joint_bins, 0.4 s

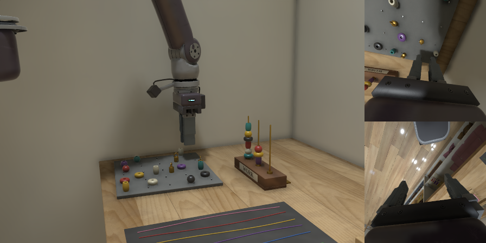R joints -13 6 37 118 0 19 13, 325 -126 221, 0 0 -100, 0 100 0, 94. L joints 74 59 20 76 1 25 -30, 182 612 60, 0 -1 -100, -70 71 -1, 22. Torso joints 815. Base. Camera 590 -124 291, -49 85 -21, 87 49 -4

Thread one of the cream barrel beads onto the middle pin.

128 128 128 128 128 128 128 255 140 134 127 122 128 128 117 59 128 128 128 128
